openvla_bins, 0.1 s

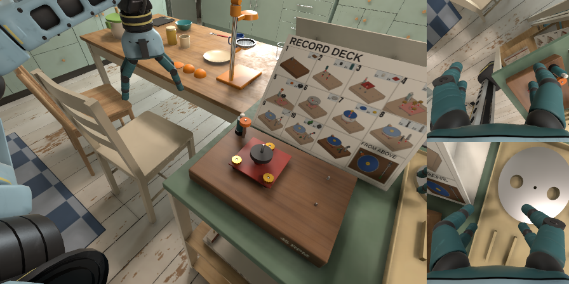R 518 102 462, 13 40 91, 93 26 -24, 77, tips 19 -46 131, 19 47 131, -19 46 132, -19 -47 131. L -151 -137 519, -1 70 72, 95 -22 23, 112, tips 19 66 131, 19 -66 131, -19 -66 131, -19 66 131. Base. Camera 491, 0 -70 -72

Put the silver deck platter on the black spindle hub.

148 126 136 127 130 131 176 128 128 128 128 128 128 128 128 128 128 128 128 128 128 128 128 128 128 255 128 128 128 128 128 128 128 128 128 128 128 128 128 128 128
